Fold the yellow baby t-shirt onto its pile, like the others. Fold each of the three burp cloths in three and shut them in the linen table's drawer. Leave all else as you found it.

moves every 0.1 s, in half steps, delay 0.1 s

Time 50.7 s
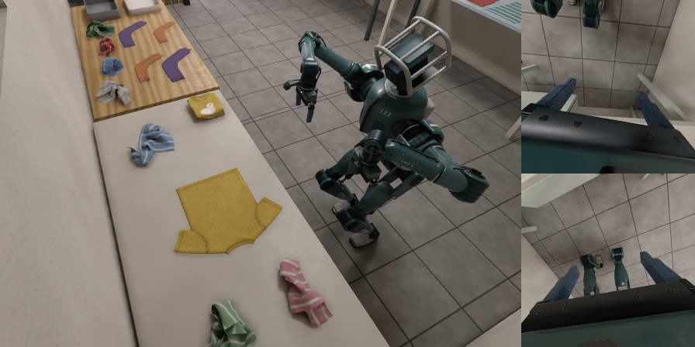C550 R549719520500600500471500596110e559677593 L590726424500600500529500404110e657684391

hold
R500496500 L500496500
R500484500e500484500 L500484500e500484500
R500470500e500468500 L500470500e500468500
R500458500e500458500 L500458500e500458500
R500450500e501456498 L500450500e499456502
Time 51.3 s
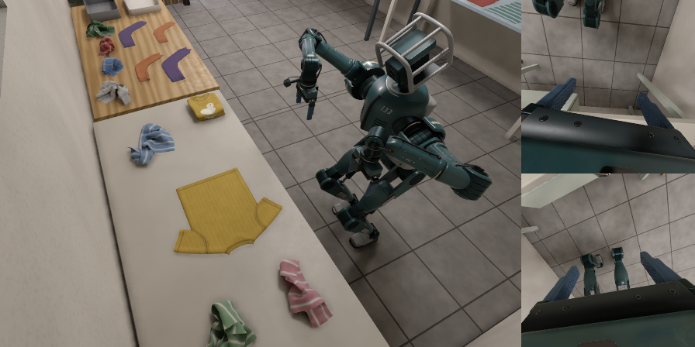C550 R549715520500600500471500596110e559674593 L590721424500600500529500404110e657681391

R500448500e501456498 L500448500e499456502
R500456500e500458500 L500456500e500458500
R500462500e500458500 L500460500e500458500
R500460500e500458500 L500460500e500458500
R500460500e500460500 L500460500e500460500
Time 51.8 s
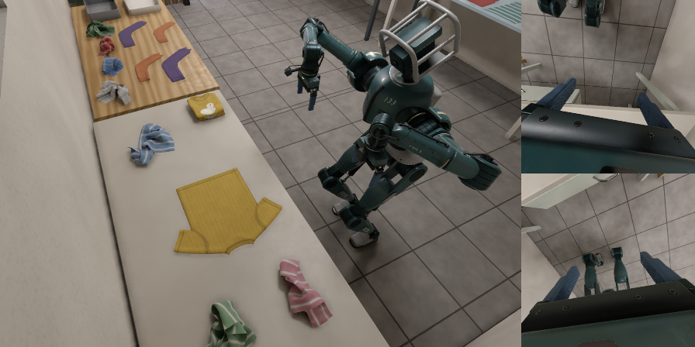C550 R549702519500600500471500596110e559662592 L590709424500600500529500404110e656669391

R500460500e500460500 L500460500e500460500
R500460500e500460500 L500462500e500460500
R500460500e500460500 L500460500e500460500
R500466500e499462502 L500466500e501462498
R500480500e498470503 L500480500e501470498
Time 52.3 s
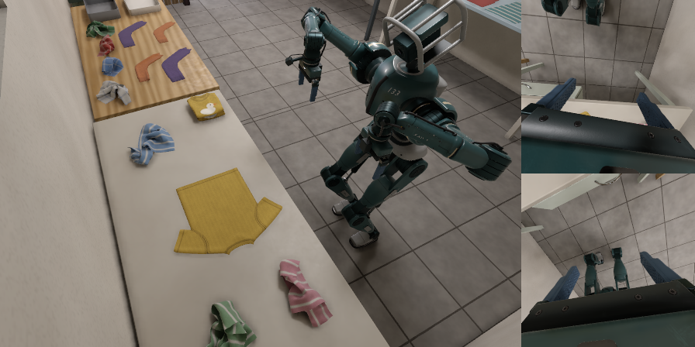C550 R549691519500600500471500596110e559651592 L590698424500600500529500404110e656658391

L500494500
hold
hold
hold
hold
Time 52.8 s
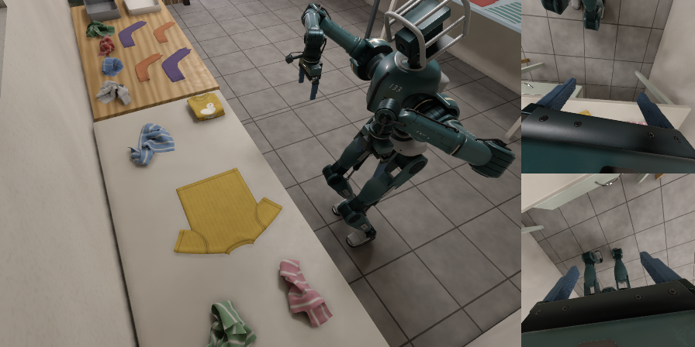C550 R549690519500600500471500596110e559647593 L590696424500600500529500404110e657654391

R500498500 B501500500
B507501502
B517503504
B528505506
B538506508
B546508510
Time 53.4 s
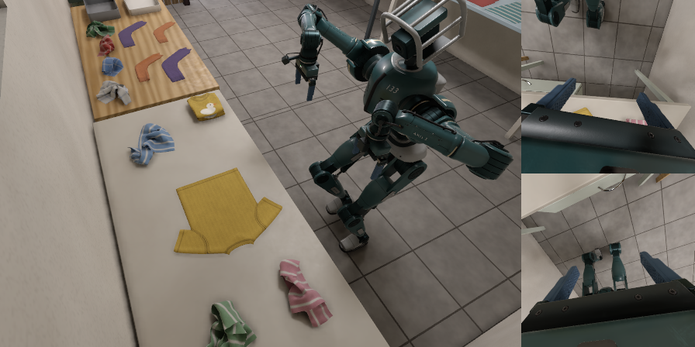C550 R544689516500600500470500595110e552647589 L586696421500600500530500405110e652654388

B553509512
B559510513
B563511514
B566512514
B567512515
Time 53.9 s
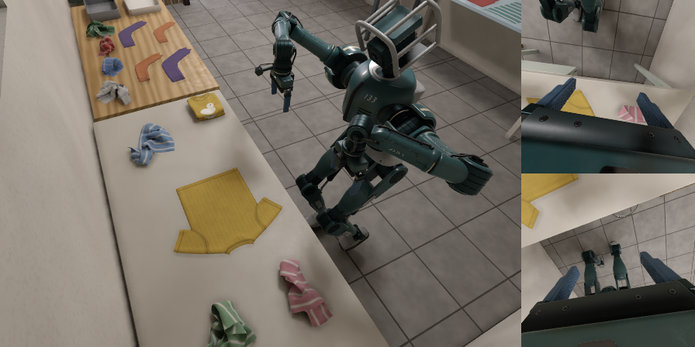C550 R517689497500600500465500594110e523647571 L564696404500600500534500406110e632654374

B567512515
B565511515
B561510513
B556509512
B549509511
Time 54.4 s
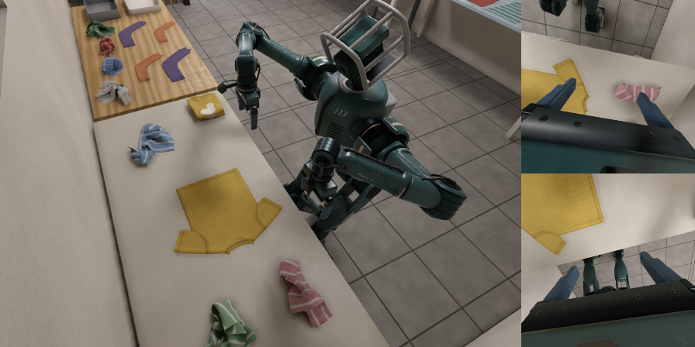C550 R487689473500600500460500592110e488647547 L538696382500600500539500408110e608654357

B541507510
B533506507
B524504505
B514502503
hold
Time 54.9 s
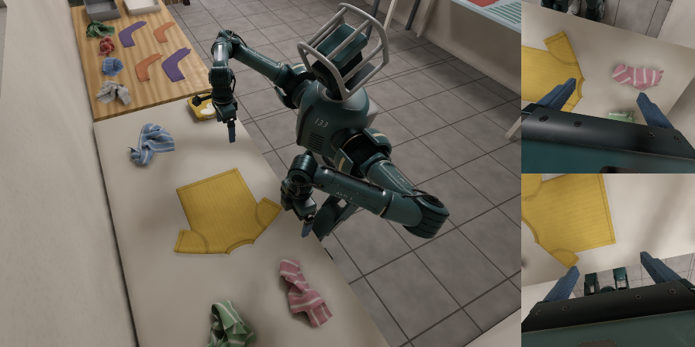C550 R469689458500600500457500590110e469647532 L523696369500600500542500409110e594654346

hold
hold
hold
hold
R503514502499500502495 L496508517499500502495
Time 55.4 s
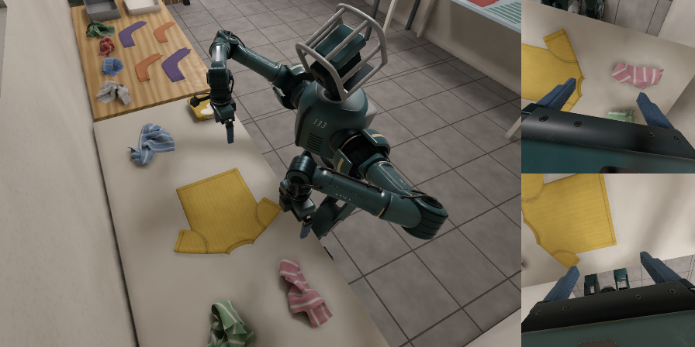C550 R469689457500600500457500590110e468647531 L523696369500600500542500409110e593654345

R507528505498500503488 L492516536499500502489
R505538506498500503500 L488522548498500503500
R507540505498500506490 L487526552499500504491
R508546506498500506500 L488530555499500504500
R508550506497500505490 L488534558498500506491e471478509
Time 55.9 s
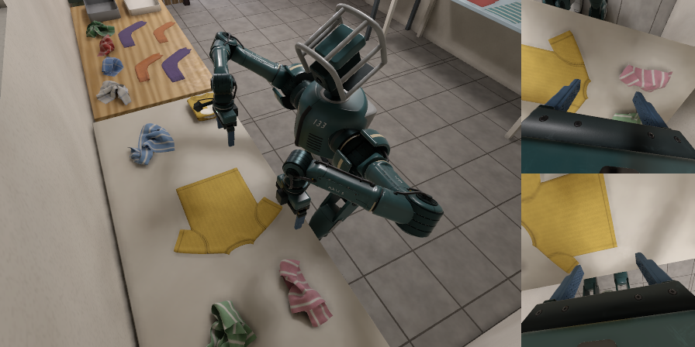C550 R470697458497600499457500590090e466650533 L521701378498600499542500409091e589652346

R508554506495500507500 L487540560498500506500
R508558506497500508489 L487544560498500506490
R508560506497500508500e496514509 L487548560498500506500
R508562506495500507489 L488550558498500506489
R508562506495500507500 L490554556498500506500
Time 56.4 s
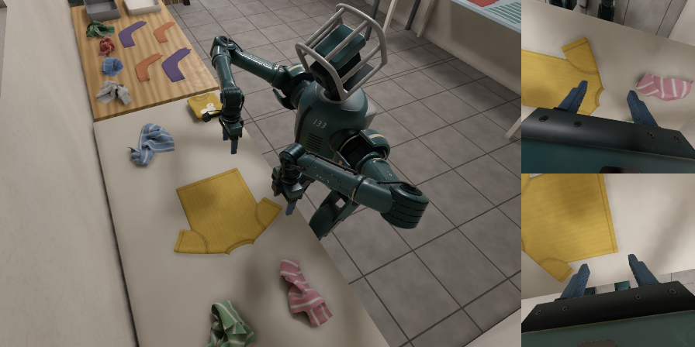C550 R472712460490599496457500590070e465655536 L517712394493600496542500409072e579646348

R508562506497500508488 L490556552497500508490
R508562503496500509500 L491558547497500508500e435484525
R508562503495500507492 L493558544498500506491
R507562505497500505500 L494556540498500506500
R505560503497500505500 L495556535498500506500
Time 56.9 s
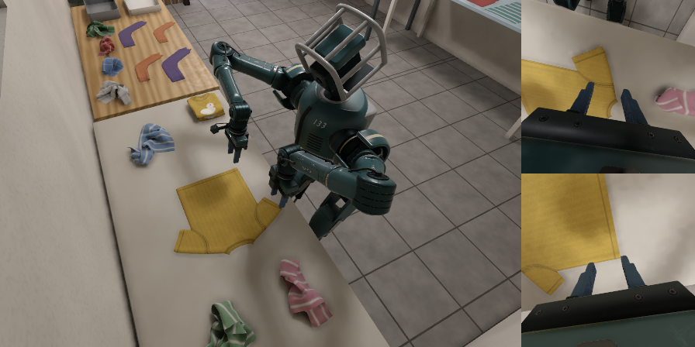C550 R474729461483598492457500590044e463662536 L515727408487599493542500409045e561642355

R504556501e493520490 L495558531
R504552501500500500496 L498558528500500500497
R503548502 L498554523
R503544502 L499552519
R502540501 L500546514e458524517
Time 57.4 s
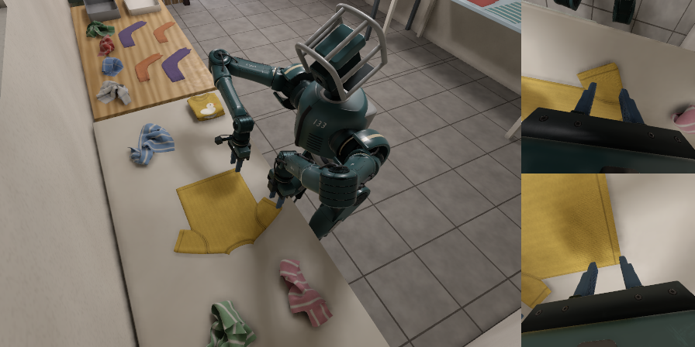C550 R475744462482598491457500590040e460668534 L514743416485599492542500409042e543646361

R502532501 L499538512e467520516
R502518501 L500522507
R500506500500500500497 L500508503
hold
hold
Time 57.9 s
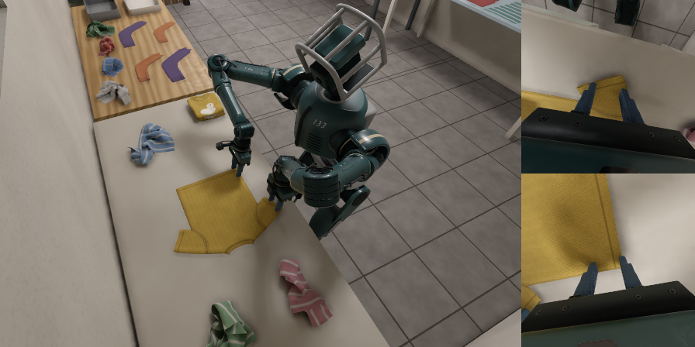C550 R476751462482598491457500590037e460672532 L514751419485599493542500409042e536651364

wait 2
R500500500
R500504500 L500502500
R500506500 L500504500
R500506500 L500506500
R500506500 L500506500
R500506500 L500506500
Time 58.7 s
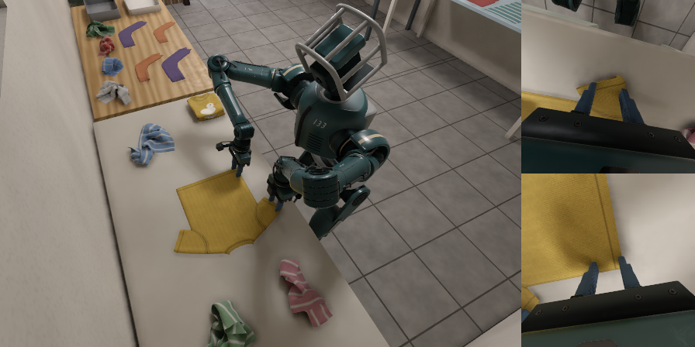C550 R476752462482598491457500590037e459673532 L514751419485599493542500409042e536652364

R500506500 L500504500
R500506500 L500504500
R500508500 L500506500500500500497
L500506500
L498506499
